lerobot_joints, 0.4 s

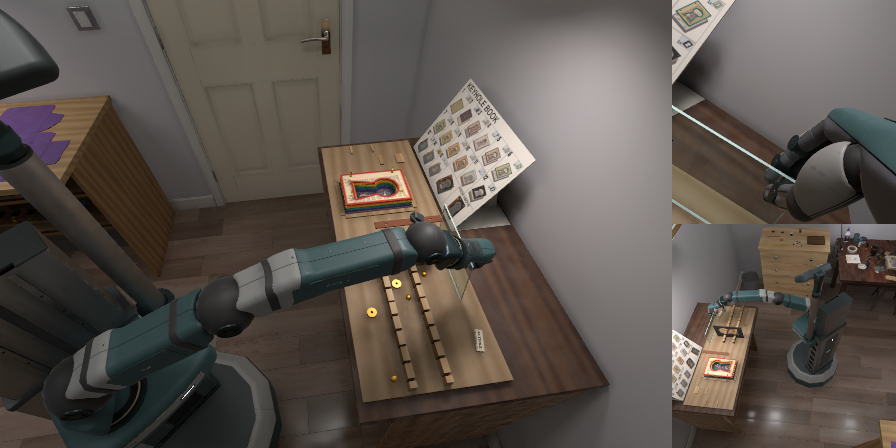R joints -57 58 32 41 14, 491 700 160, 1 27 -96, 68 70 20, 0, tips 16 40 123, 24 53 125, 7 52 125. Torso joints 486. Base. Camera 535 196 811, -42 47 -77, 76 65 -2
{"j1.pos": -56.8, "j2.pos": 58.1, "j3.pos": 31.6, "j4.pos": 40.8, "j5.pos": 13.6, "grip.pos": 0, "thumb_x.pos": 15.5, "thumb_y.pos": 39.7, "thumb_z.pos": 123.4, "index_x.pos": 23.6, "index_y.pos": 52.7, "index_z.pos": 124.9, "middle_x.pos": 7.0, "middle_y.pos": 51.9, "middle_z.pos": 125.2, "t1.pos": 485.7, "forward.pos": 0.0, "left.pos": 0.0, "turn_left.pos": 0.0}

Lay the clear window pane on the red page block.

{"j1.pos": -56.7, "j2.pos": 52.7, "j3.pos": 30.5, "j4.pos": 47.1, "j5.pos": 13.6, "grip.pos": 0, "thumb_x.pos": 17.2, "thumb_y.pos": 55.8, "thumb_z.pos": 116.8, "index_x.pos": 21.8, "index_y.pos": 45.2, "index_z.pos": 121.8, "middle_x.pos": 5.5, "middle_y.pos": 43.2, "middle_z.pos": 120.8, "t1.pos": 485.8, "forward.pos": 0.2, "left.pos": 0.0, "turn_left.pos": 0.0}
